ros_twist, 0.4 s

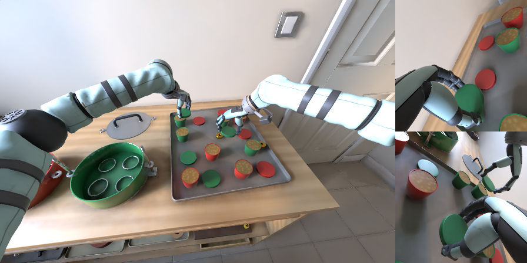R 609 -83 56, -1 0 -100, 29 96 0, 53, tips 13 7 104, 18 72 105, 3 72 105. L 679 98 92, -1 0 -100, -94 35 1, 53, tips 13 -6 105, 18 -71 106, 3 -72 105. Base. Head 4 29. Camera 217 6 417, 72 6 -69, 7 -100 -2

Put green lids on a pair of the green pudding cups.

right_twist: {linear: {x: 0.093, y: 0.014, z: 0.051}, angular: {x: -0.01, y: 0.00, z: -0.71}}
right_gripper: {position: 0.038}
right_thumb: {thumb_x: 0.000, thumb_y: 0.000, thumb_z: 0.000}
right_index: {index_x: 0.000, index_y: 0.000, index_z: 0.000}
right_middle: {middle_x: 0.000, middle_y: 0.000, middle_z: 0.000}
left_twist: {linear: {x: 0.041, y: 0.053, z: -0.025}, angular: {x: 0.00, y: -0.01, z: -0.01}}
left_gripper: {position: 0.038}
left_thumb: {thumb_x: 0.000, thumb_y: 0.000, thumb_z: 0.000}
left_index: {index_x: 0.000, index_y: 0.000, index_z: 0.000}
left_middle: {middle_x: 0.000, middle_y: 0.000, middle_z: 0.000}
cmd_vel: {linear: {x: 0.000, y: 0.000}, angular: {z: 0.000}}
head: {pan: 0.00, tilt: 0.00}
